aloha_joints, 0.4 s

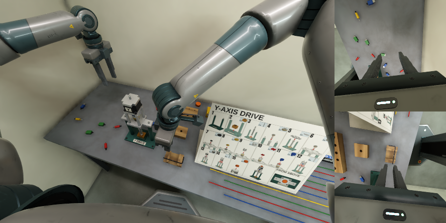R joints 115 1 -115 130 -84 56 41, 349 41 917, 0 0 -100, -99 16 0, 20. L joints 101 55 -95 93 -83 94 -61, 624 392 1006, -1 0 -100, 99 -16 0, 60. Torso joints 677. Base. Head 9 50. Camera 131 14 1397, 63 10 -77, 15 -99 0
[1.771, 0.962, -1.664, 1.629, -1.451, 1.635, -1.068, 0.47, 2.010, 0.016, -2.000, 2.268, -1.471, 0.985, 0.716, 0.16, 0.677, 0.000, 0.000, 0.000, 0.151, 0.872]

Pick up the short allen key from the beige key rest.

[1.771, 0.963, -1.664, 1.630, -1.450, 1.636, -1.068, 0.47, 1.866, -0.030, -2.152, 2.310, -1.756, 0.945, 0.902, 0.16, 0.676, 0.000, 0.000, 0.000, 0.151, 0.870]
